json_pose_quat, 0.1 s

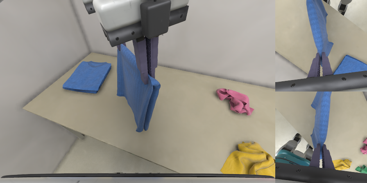R 346 -26 1191, 8 -13 -99, 41 -90 15, 8. L 520 62 1191, 8 -13 -99, -41 90 -15, 8. Base. Head 0 50. Camera 147 0 1369, 64 0 -77, 0 -100 0
{"right": {"position": [0.346, -0.026, 1.191], "rotation": [0.071, 0.975, 0.211, 0.023], "gripper": 0.008}, "left": {"position": [0.520, 0.062, 1.191], "rotation": [0.023, -0.213, 0.974, -0.072], "gripper": 0.008}, "base": [0.000, 0.000, 0.000], "head": [0.001, 0.874]}

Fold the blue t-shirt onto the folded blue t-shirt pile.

{"right": {"position": [0.354, -0.039, 1.194], "rotation": [0.083, 0.960, 0.266, 0.029], "gripper": 0.004}, "left": {"position": [0.519, 0.069, 1.194], "rotation": [0.028, -0.268, 0.959, -0.084], "gripper": 0.005}}
